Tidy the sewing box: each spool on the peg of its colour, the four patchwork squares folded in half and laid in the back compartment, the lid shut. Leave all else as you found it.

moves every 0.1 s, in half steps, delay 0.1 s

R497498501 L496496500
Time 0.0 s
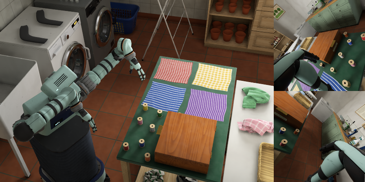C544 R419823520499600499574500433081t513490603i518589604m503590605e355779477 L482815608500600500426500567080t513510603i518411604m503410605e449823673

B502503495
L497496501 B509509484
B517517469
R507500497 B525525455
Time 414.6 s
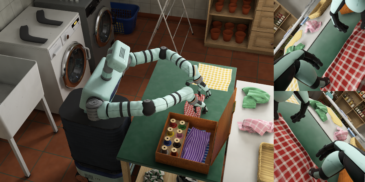C544 R580883593498600501600502491033t513517604i518563605m504562605e496825552 L591883627498600501413498549033t513483604i518438605m504438605e526841697

R497510498 L497510498
R497508498 L498506499
L497502501
R497500498 L496500500
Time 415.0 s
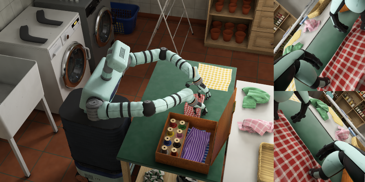C544 R580886593498600501600502491033t513517604i518563605m504562605e496827552 L591886627499600501413498549033t513483604i518437605m504438605e525842697

hold
hold
hold
R494498499t500504500i500496500m500495500 L498498499t500495500i500504500m500504500
L496498500
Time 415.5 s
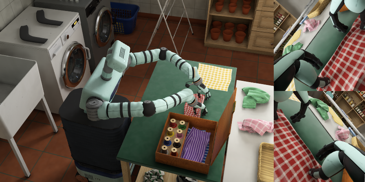C544 R580886593498600501600502491033t513517604i518562605m504562605e496827552 L591886627499600501413498549033t513483604i518437605m504438605e525842698

R494498499t500504500i499496500m500495500 L496498500i500504500m500505500
Rt500504500i500496500m500495500 Lt500496500i500504500m500504500
R496496500i500496500m500495500 Li500504500m500504500
Rt500503500i500496500m500495500 Lt500497500i500504500m500505500
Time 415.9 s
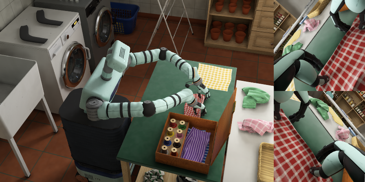C544 R580887593498600501600502491023t513522604i518557605m504556605e496827552 L590887627499600501413498549022t513478604i518443605m504443605e525843698

Rt500504500i500496500m500495500 Lt500497500i500504500m500504500
Ri500496500m500495500 Lt500497500i500504500m500505500
Rt500504500i500496500m500495500 Lt500497500i500504500m500505500
Rt500504500i500495500m500495500 Lt499496500i500504500m500505500
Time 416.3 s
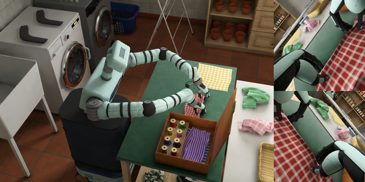C544 R580887593498600501600502491013t513525604i518553605m504550605e496827552 L590887627499600501413498549014t513474604i518447605m504449605e525843698

Rt500504500i500495500m500495500 Li500504500m500505500
Rt500504500i500495500m500495500 Lt500496500i500505500m500505500
Rt500504500i500495500m500495500 Lt500496500i500505500m500505500
Rt500504500i500495500m500495500 Lt500496500i500505500m500505500
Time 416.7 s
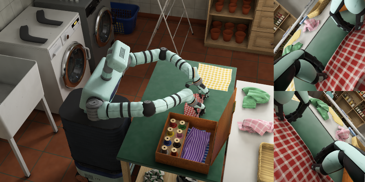C544 R580887593498600501600502491004t513530604i518547605m504544606e496827552 L590887627499600501413498549004t513470604i518452605m504455605e525843698

Rt500505500i500495500m500494500 Lt500496500i500505500m500505500
Rt499505500i500494499 Lt500496500i500505500m500505500
Rt499506500i500494498 Lt500496500i500506499m500504500
Rt499507499 Lt500495500
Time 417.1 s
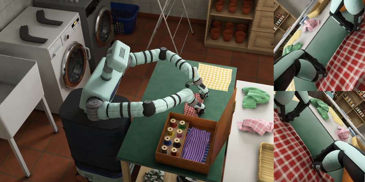C544 R580887593498600501600502491000t513532605i518543606m504540607e496827552 L590887627499600501413498549000t513467605i518457606m504460606e525843698

Rt500508498i499494498m500496498 Lt500494500
Rt501515494i498490496m500493496 Lt500493499
Rt502522491i497485494m501491495 Lt501493497i499504498m500503498
Rt502523490i497485493m501491495 Lt501484495i498510496m500506497
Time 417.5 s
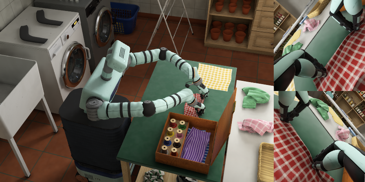C544 R580887593498600501600502491000t513533605i519542606m503540606e496827552 L590887627499600501413498549000t513465606i518458605m504461606e525843698

Lt502478491i498515493m501508495
Lt503477491i498516493
hold
Lt504479491
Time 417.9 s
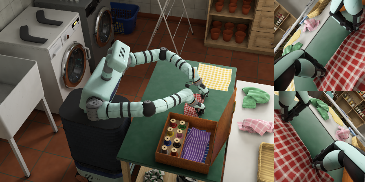C544 R580887593498600501600502491000t513533605i520541605m504539606e496827552 L590887627499600501413498549000t511462605i518459605m502463605e525843698

L497494498t504482492i498512494m502504497
L497486498500498500500t502496498i500498500m501495500
L496482500500496500500t502516500i500483501m500479501
L496482502500494500500t501527500i500478500m500476500
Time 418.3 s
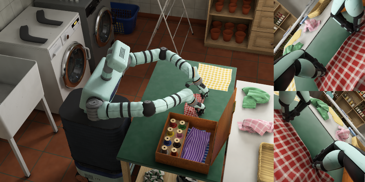C544 R580887593498600501600502491000t513533605i520541605m503539606e496827552 L590885627499600501412498548000t512462605i519457606m504459605e525842698

L495484504t500525500i500481500m500477500
L492488505500496500500t500517500i499485500m500486500
L492494505500494500500m500493500
L494500506t500503500
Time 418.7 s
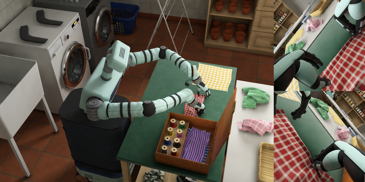C544 R580887593498600501600502491000t513533605i520541605m503539606e496827552 L590883628498600501411498545040t513487605i518435606m503434606e525841699

L495504504500496500500
L496506500
L497508498
L498508499
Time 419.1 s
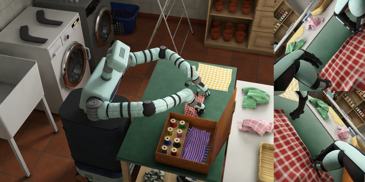C544 R580887593498600501600502491000t513533605i520541605m503539606e496827552 L589885629498600501410498543043t513489605i518433606m503432606e525841699

L497506501
L497502501
L498500499
hold
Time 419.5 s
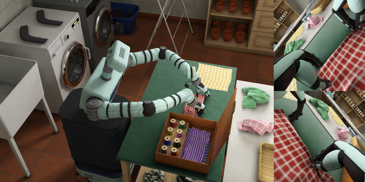C544 R580887593498600501600502491000t513533605i520541605m503539606e496827552 L589887629498600501410498543043t513489605i518433606m503432606e525842699

hold
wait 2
L497500498
L497502498
L496502500
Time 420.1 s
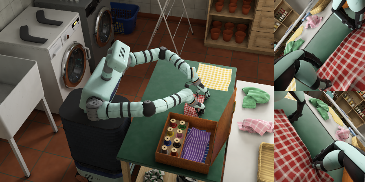C544 R580887593498600501600502491000t513533605i520541605m503539606e496827552 L589887629498600501410498543043t513489605i518433606m503432605e525842699

L497502501
L498502499
hold
Li500500499
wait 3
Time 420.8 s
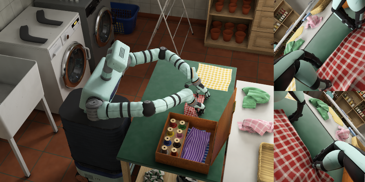C544 R580887593498600501600502491000t513533605i520541605m503539606e496828552 L589888629499600500410499543044t513489605i518433605m503433605e525843699

hold
Lt500495500i500504501m500504500
Li500505501m500505500
Lt500495500
Lt500495500i500506500m500505500
Lt500495500m500505500
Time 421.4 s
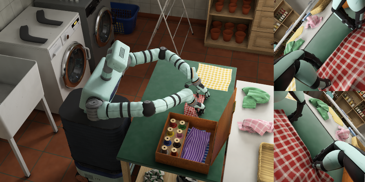C544 R580887593498600501600502491000t513533605i520541605m503539606e496827552 L589888629499600500410499543038t513486605i518435606m503437605e525843699

Li500507499m500505500
Lt500495499i500507499m500505500
Lt500494500i500506500m500505500
Li500504500m500505500
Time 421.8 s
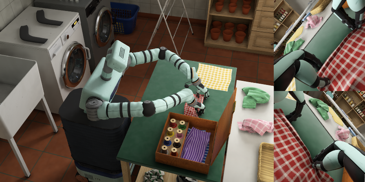C544 R580887593498600501600502491000t513533605i520541605m503539606e496827552 L589888629498600500410498543029t513483605i518441605m503442605e525843699

Li500504500m500505500
Lt500493499i500506500m500505500
Lt500492499m500505500
L498500499t500497499i500505500m500505500
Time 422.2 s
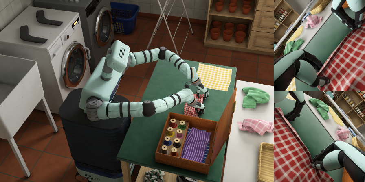C544 R580887593498600501600502491000t513533605i520541605m503539606e496828552 L589888629498600501410498543022t512481605i518446605m504448605e525843699

Li500506500m500505500
Li500506500m500505500
Li500507500m500505500
L496502500i500508499m500505500
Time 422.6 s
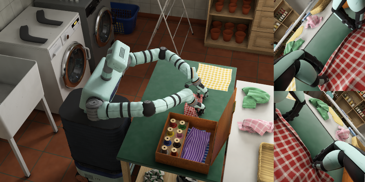C544 R580887593498600501600502491000t513533605i520541605m503539606e496827552 L589887629498600500410498543013t512478604i518450606m504454605e525843699

Li500508498m500506499
Li500509497m500506499
Li500507498
Lt500499500i500504499m500503500
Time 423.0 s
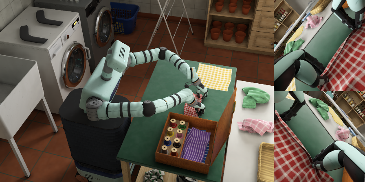C544 R580887593498600501600502491000t513533605i520541605m503539606e496827552 L589888629499600500410498543008t512479604i518458605m503459605e525843699

hold
Lt500492499i499502499m500502499
L497502501t501484496i499506497m501505497
Lt502478493i498511495m501507496
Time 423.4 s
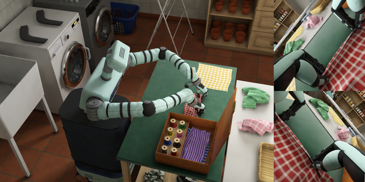C544 R580887593498600501600502491000t513533605i520541605m503539606e496827552 L589888629498600501410498543004t513478604i518460605m503461605e525843699

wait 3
Lt501481494i498511495
hold
hold
Li499512494m500507496
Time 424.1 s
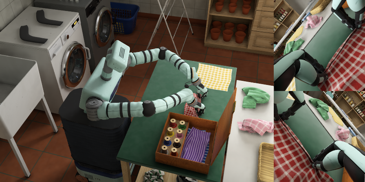C544 R580887593498600501600502491000t513533605i520541605m503539606e496827552 L589888629498600500410498543000t514474604i517461604m504462605e525843699

L497504501
Lt501481493
L497502501
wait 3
R497494498498500499500 L497494501501500498500
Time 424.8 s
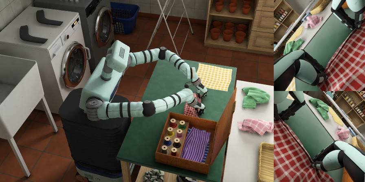C544 R580887593498600501600502491000t513533605i520541605m503539606e496827552 L589888629498600500410498543000t514473604i517461604m502462605e525843699

R496488500 L497488501501502498500
R493484500 L495484501
R491480499 L493480500
R491478499499502497500 L493476500499500497500
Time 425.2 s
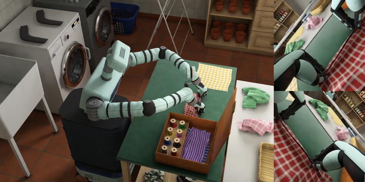C544 R579885593499600500600501491000t513534605i520541605m503539606e496826552 L589886629499600501410499543000t514473604i517461604m502462605e524842700

R491476499 L493474500499502497500
R490472501501502498500 L493472500
R487468502501502498500 L493468500499502497500
R488464500499502497500 L490462501
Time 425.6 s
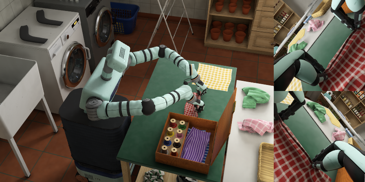C544 R578879593500600500599500489000t513534605i520541605m503539606e496822551 L588880629501600500410500544000t514473604i517461604m502462605e524840701

R487460502499502497500 L489458503499502497500
R485458502499502497500 L489456503498502496500
R486454501500502496500 L490454501498502496500
R486452501500500496500 L490450501499502497500
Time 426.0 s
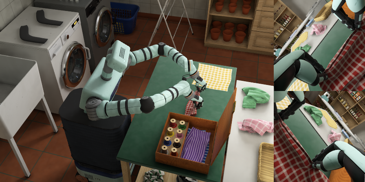C544 R576871594503600499599497488000t513534605i520541605m503539606e494816549 L586872630503600499411504545000t514473604i517461604m502462605e523836703

R485448502500500496500 L487448502499502497500
R485446502499500495500 L487446502498500496500
R482446503 L486444503498500496500
R482444503499500497500 L486444503498500496500
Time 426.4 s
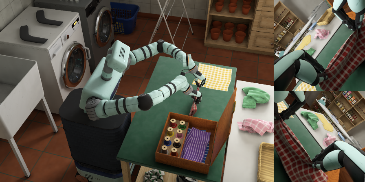C544 R573860595507600499599493488000t513534605i520541605m503539606e492809547 L584860631506600497411507546000t514473604i517461604m502462605e522831705

R485442502500500496500 L487442502498500496500
R486446501500500496500 L487446502498500496500
R486450501500500496500 L487448502499500495500
R485452502498500496500 L490452501
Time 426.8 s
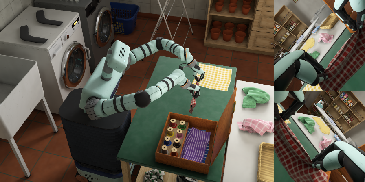C544 R570848596510599499599490488000t513534605i520541605m503539606e489802546 L582849631509599495412510546000t514473604i517461604m502462605e521826706

R487458502499500497500e496490502 L492458502499500497500
R491474499e499500497 L493474500
Re503504502
hold
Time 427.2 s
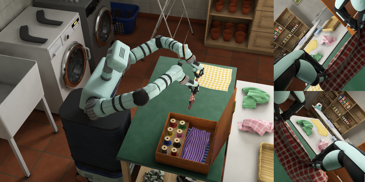C544 R569841596512599499599488488000t513534605i520541605m503539606e487798546 L581842632511599495412512546000t514473604i517461604m502462605e520823707

hold
hold
R496496500
hold
hold
